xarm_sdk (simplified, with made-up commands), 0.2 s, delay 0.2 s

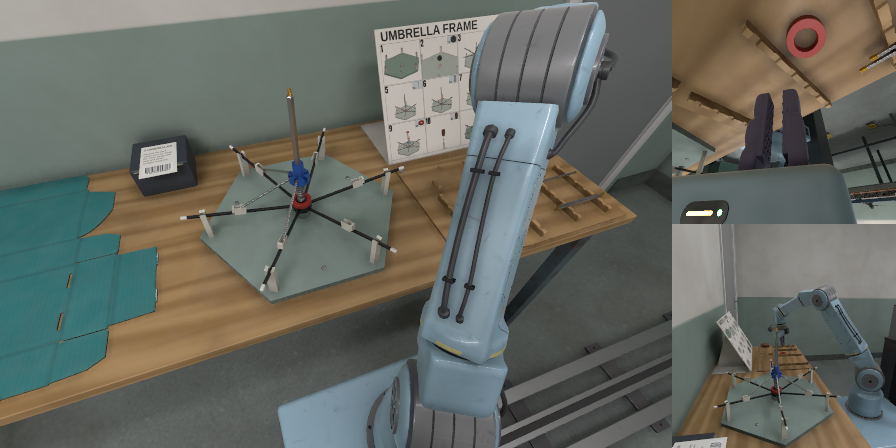R 395 -381 842, -10 5 -99, -50 -86 1, 10. Base. Camera 14 159 1267, 63 -22 -75, -33 -95 0
arm.set_servo_cartesian([395.3, -381.3, 841.7, 179.6, 6.2, -30.3])
arm.set_gripper_position(118)
base.move(0.0, 0.0, 0.0)

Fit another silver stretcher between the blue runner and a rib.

arm.set_servo_cartesian([395.8, -458.9, 835.7, 179.6, 3.1, -57.9])
base.move(0.0, -0.2, 0.0)
